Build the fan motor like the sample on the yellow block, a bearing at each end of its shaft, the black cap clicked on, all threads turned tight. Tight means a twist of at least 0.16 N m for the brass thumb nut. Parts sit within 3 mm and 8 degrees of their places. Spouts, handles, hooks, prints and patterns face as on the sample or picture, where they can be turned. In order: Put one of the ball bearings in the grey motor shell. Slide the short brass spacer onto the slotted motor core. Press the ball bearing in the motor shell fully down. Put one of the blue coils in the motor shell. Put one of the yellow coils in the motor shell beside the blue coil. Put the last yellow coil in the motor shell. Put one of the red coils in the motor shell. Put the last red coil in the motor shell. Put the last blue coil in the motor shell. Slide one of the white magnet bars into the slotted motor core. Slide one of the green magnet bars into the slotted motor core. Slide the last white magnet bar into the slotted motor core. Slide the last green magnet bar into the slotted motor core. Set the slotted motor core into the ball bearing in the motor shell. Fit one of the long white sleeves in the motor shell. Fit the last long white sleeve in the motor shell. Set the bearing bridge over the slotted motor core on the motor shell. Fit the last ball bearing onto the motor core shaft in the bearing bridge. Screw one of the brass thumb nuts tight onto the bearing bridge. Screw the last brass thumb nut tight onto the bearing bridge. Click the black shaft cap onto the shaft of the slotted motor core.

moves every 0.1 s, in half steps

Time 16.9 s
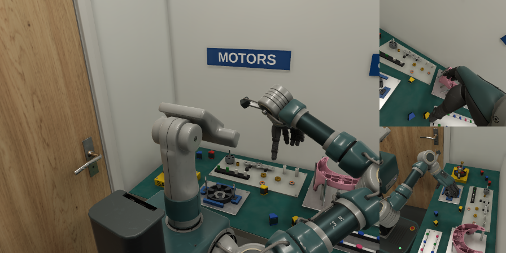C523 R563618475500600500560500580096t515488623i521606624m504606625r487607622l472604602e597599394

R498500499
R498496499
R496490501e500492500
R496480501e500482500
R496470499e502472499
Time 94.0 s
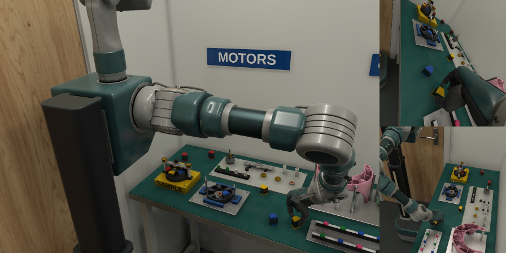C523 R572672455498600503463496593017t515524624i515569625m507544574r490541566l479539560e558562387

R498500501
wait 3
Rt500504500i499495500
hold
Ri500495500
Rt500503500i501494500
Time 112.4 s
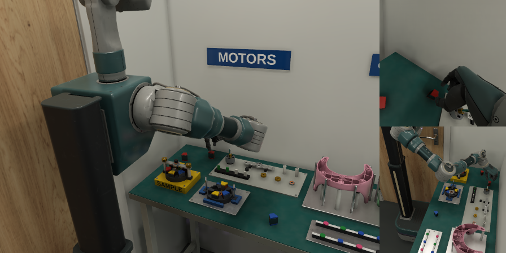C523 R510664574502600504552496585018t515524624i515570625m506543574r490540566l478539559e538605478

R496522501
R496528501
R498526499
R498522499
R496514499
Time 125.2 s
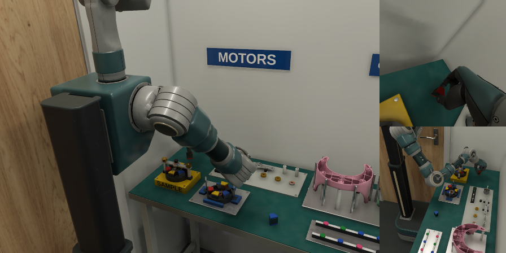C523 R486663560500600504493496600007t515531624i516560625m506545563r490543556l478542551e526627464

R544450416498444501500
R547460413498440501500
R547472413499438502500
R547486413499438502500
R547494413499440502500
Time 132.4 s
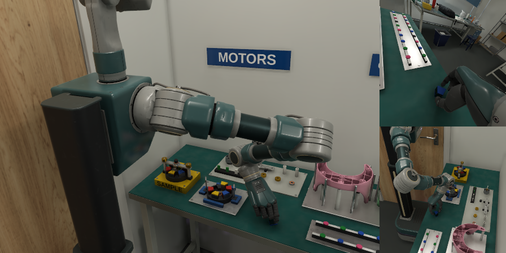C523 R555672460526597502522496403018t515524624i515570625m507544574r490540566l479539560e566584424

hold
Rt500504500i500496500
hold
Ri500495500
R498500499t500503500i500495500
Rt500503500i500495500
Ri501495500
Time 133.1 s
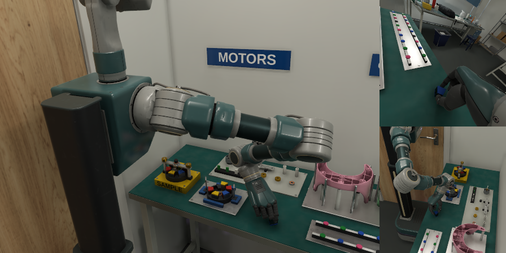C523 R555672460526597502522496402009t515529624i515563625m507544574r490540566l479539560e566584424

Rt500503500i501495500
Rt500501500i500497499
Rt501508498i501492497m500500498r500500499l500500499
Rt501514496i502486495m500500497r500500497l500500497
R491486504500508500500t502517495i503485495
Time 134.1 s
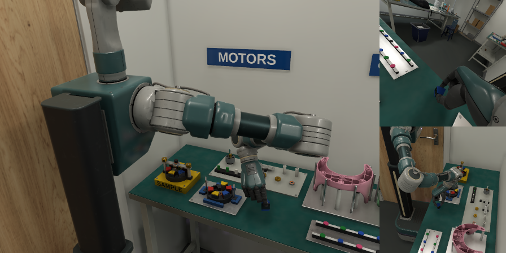C523 R548660466525596492483497401006t515531624i516560626m507544568r490540561l479540555e566583428

R469450533500566500500
R467456531500566500500i502484494m500500497r500501497l500500498e503488512
R465464534500566500500
R465472538500564500500
R463480539502564501500t503516495m500501498r500501499l500501499
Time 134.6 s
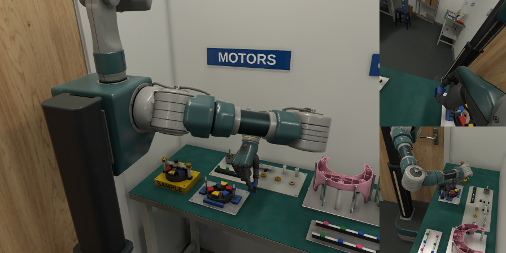C523 R540649475517596479430497428006t515531624i516560626m507544565r490541557l479540552e567582432

R463488539502566499500
R462494537500566500500
R462498537500564500500r499501499l500501499
R463500539502564499500
R463500539502566499500
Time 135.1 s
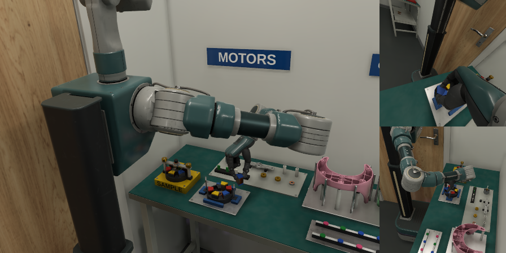C523 R530648485503596474402497480007t516531624i516560625m507545563r490542556l478542551e566583430

R462500537502566501500e501494479
R461498539502564501500
R459498540502564499500
R457500540500566500500
R457504540502566499500
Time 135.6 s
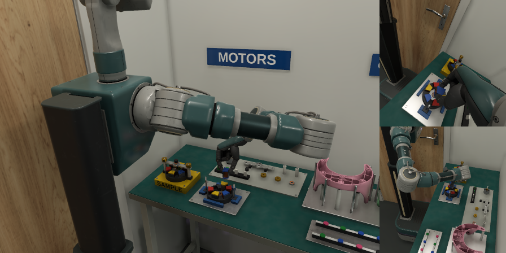C523 R519648496487596477408497540007t516531624i516560625m507545563r489542556l478542551e566582425

R455512541502564499500
R460528535502564499500
R472550526502564499500
R484562510502554499500e496508485
R492560500502536499500e497508490
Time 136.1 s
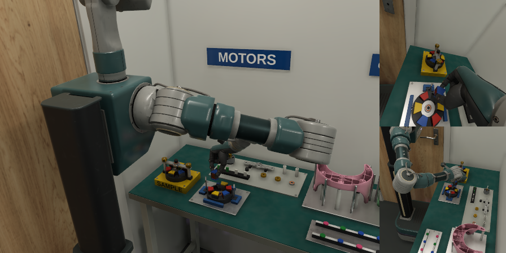C523 R510657505477596487444497583007t516531624i516560625m507545563r489542556l478542551e566584421

R495542497502520499500
R496520499
R498504499
hold
hold
R496500499
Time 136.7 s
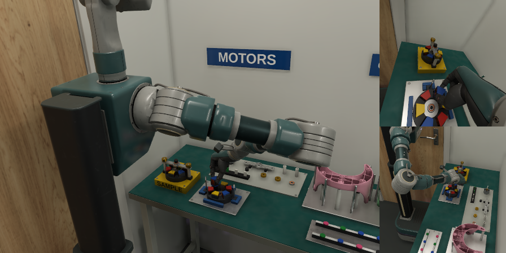C523 R510663505476596490452497587007t516531624i516560625m507545563r489542556l478542551e565585420

R496506499499498498500
R496510499
R496510499500498500500
R496510501500498500500
R498510501
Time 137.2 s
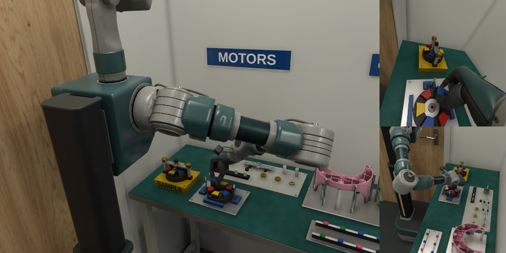C523 R510665505476597490450497587007t516531624i516560625m507545563r489542556l478542551e565587421

R498510499
R498510499
R498508499
R498508499
R498508499
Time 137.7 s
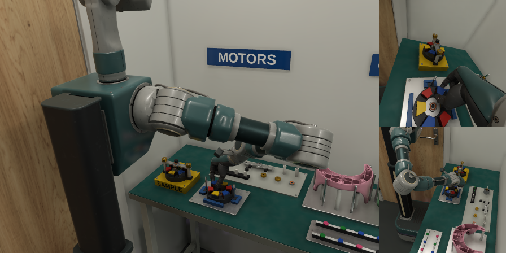C523 R510668505476597490450497587007t516531624i516560625m507545563r489542556l478542551e565588422

R498510499
hold
R498502501
hold
hold
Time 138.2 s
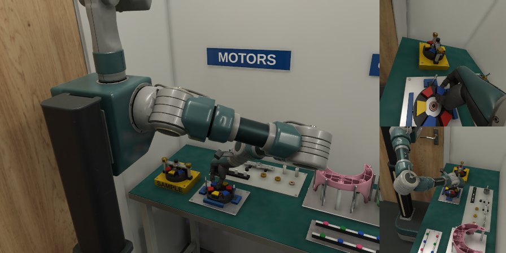C523 R510669505476597490450497587007t516531624i516560625m507545563r489542556l478542551e564589422

R498498499t500515495i502486495r500501500
R498496499t500507498i501494498
R498494499t500499500i500501500r500499500
R496490501r500499500
R496480499t501498500i500501500
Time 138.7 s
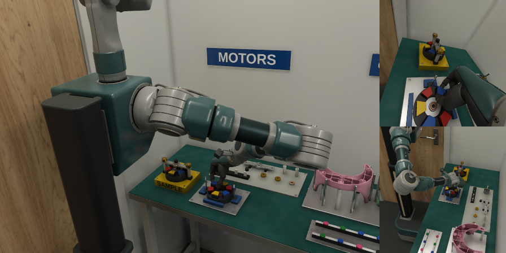C523 R510668505476597489450497587009t516529624i516562626m507545563r490542556l478542551e565588422

R498470501t501498500i500501500
R507462511503494495500t500496500i499504500m500500501l500500501
R517462526507486488500t499498500i499505500m500501503r500498503l500499501
R533474545513476480500m500499507r500499506l501498505
R547488560520468474500m500499504r500499505l501499503
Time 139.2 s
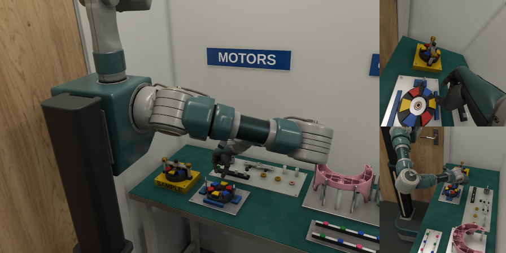C523 R516660512488599495439497579014t516526624i515567626m507545568r490540560l478540554e565586424

R552498563525462471500t499500500m499499506l501498505
R549504560530462471500m499499505r500500502l501499504e498506532
R545510554529466476500m500499504r500500502e496508532
R542516551526470481500m500500502r500500502
R536518542519478487500m500500502r500500502l500500502
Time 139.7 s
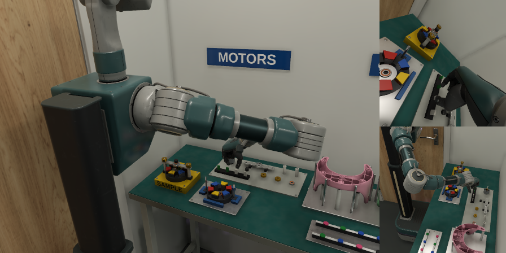C523 R530663529507598518417495556014t515526624i515568626m506543573r490540564l479539558e564588433

R527518530512486491500r500500502
R513510517r500500502
hold
R498498499
hold
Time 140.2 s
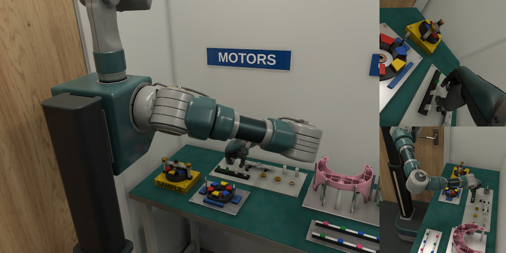C523 R533665532509597522415496552014t515526624i515568626m506543574r490540566l479539560e563591436

R498500499500498500500
R498508499502494499500
R495516497502490499500
R495522497500492500500
R498522499500496500500
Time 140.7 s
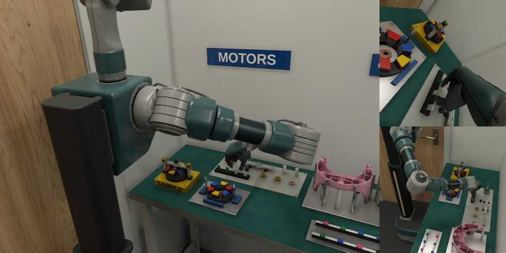C523 R533669532507597523412495547014t515526624i515568626m506543574r490540566l479539560e563593436

R498516501
R498510499
R498506499
R498504499
hold
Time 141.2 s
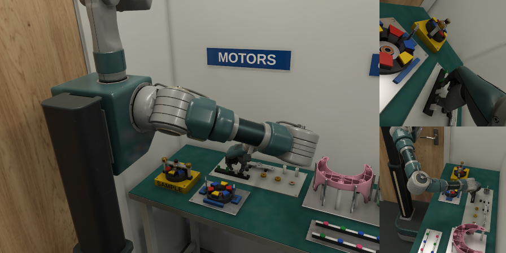C523 R533671532507597523412495547014t515526624i515568626m506543574r490540566l479539560e562595437

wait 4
R496498499
hold
hold
hold
Rt500505500i501494500
hold
Ri501493500
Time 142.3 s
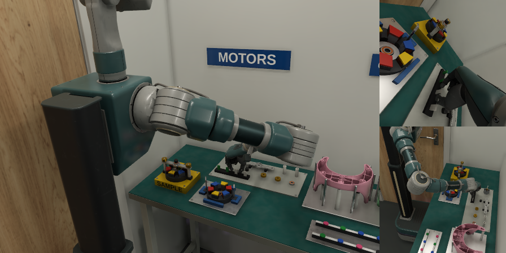C523 R533671532507597523412495547009t515529624i516564626m506543574r490540566l479539560e562595437

Rt500504500i500493500
Rt500504500i500494500
Rt500504500i501493500
Rt500504500i501494500
Rt500504499i501494498m500500499l500500499
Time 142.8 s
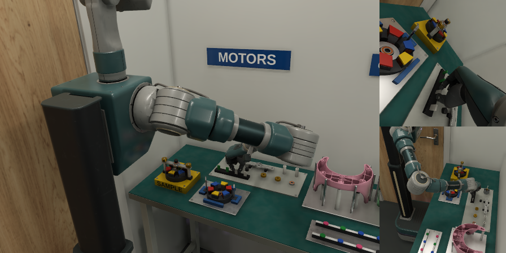C523 R532671532507597523412495547002t515533625i516557627m506543575r490540566l479539560e562595437

Rt501509497i502490496m500500497r500500498l500500498
Rt501513495i502486494r500500497l501500497
R498492499i502487495m500500497
R498478499t501514496i502486495m500500497r500500497l501501497
R497460505m500500497r500500497
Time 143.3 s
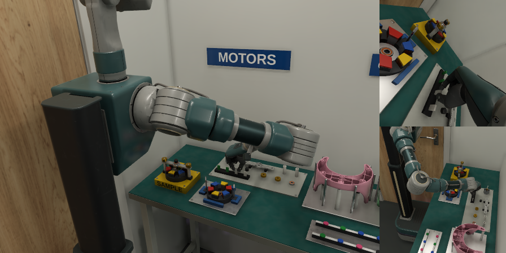C523 R532669532507597523412495547001t515534624i516556626m506543571r490540563l479539557e562594437

R498442515m500500497l501500498
R495426528m500500497r500500497l500500498e508470516
R494414539500502500500e509466525
R491418554t502513496m500500497r500501497l500500498
R492434572
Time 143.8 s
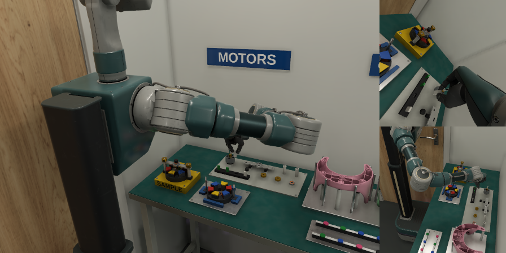C523 R532651540508597523412496548001t515534624i516556626m506543567r490540559l479540553e564587442

R492462589500502500500m500500497r500501498l500501498
R492494595
R494524580499502498500
R494550549m500501499r500501499l500501499
R497562519e478526526
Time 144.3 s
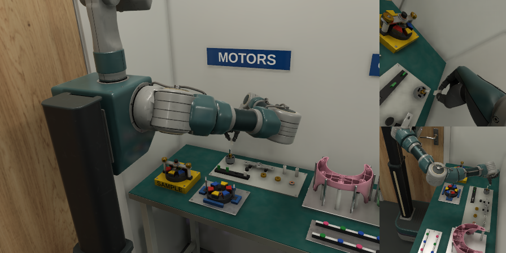C523 R531652562508597522413496549001t515534624i516556626m506544564r490541557l478541551e557591462

R499558502
R498538499
hold
R496502499
hold
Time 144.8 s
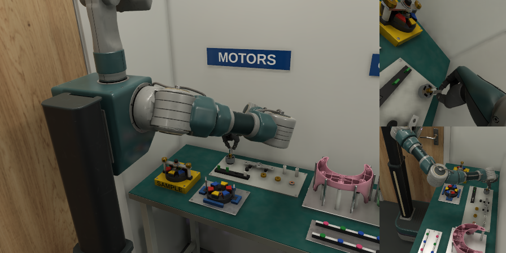C523 R531661562508597522413496549001t515534624i516556626m506544563r490542556l478542551e554594463

hold
R498502499500502500500
R498506499500504500500
R498508499501506502500
R498510499499508502500
R497510497
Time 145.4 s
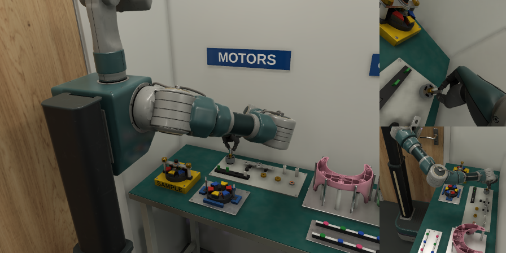C523 R531662562508597522415495553001t515534624i516556626m506544563r490542556l478542551e554595462

R495510497t503514496m500501499r499501500
R496508499
R498508501
R498508499
R498508499500502500500
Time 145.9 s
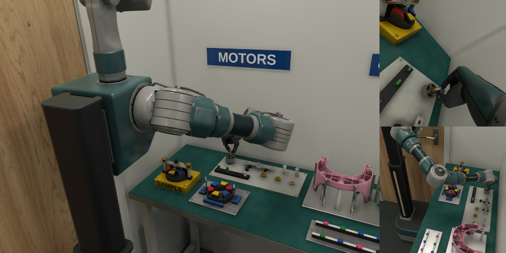C523 R531665562508597521415495553001t516534624i516556626m506545562r490543556l478542551e554596463

R498508499
R498510499
R498508499
R498506499
hold
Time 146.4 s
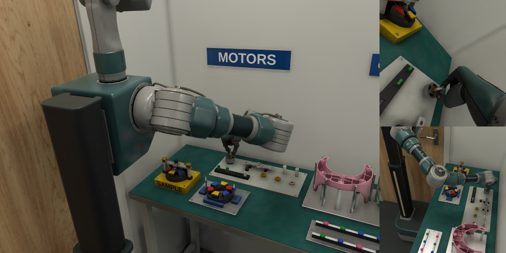C523 R531667562508597521416495554001t516534624i516556626m506545562r489543556l478542551e553597463

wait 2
R498498499t501508497i501492497
R498494499t500501500i500499500
R498486499t500499500i500501500
R496478499t500499500i500501500
R496478499t500498500i500502500
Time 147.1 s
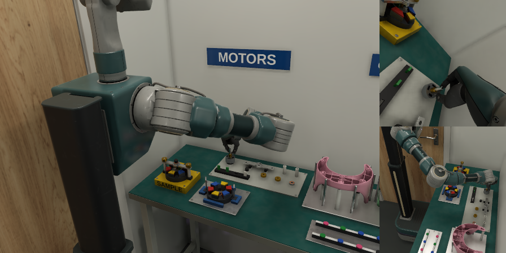C523 R531665562508597521416495554003t516533625i516557626m506545562r489543556l478542551e554596462

R496484499t500496500i499506500m500500502r500499501l500499501
Rt499498500m500497504r500498504
Rt499501500m500499504r500499504l501498505
R498498499m500500505r500499507l501499504
Rm500500504
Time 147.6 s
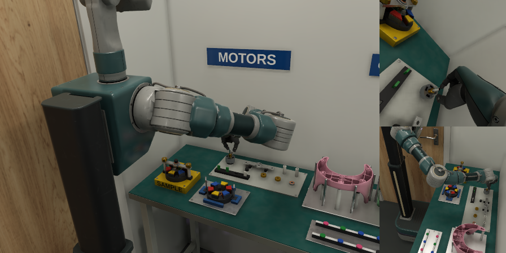C523 R531663562508597521416495554007t515531625i515562626m506544567r490541561l478540555e554596462

Rt500504500i500495500m500499507r500499505l501499505
R500498500t500506500i501492500m500499506
hold
R500500500t500505500i501492499
Rt500505500i501494499
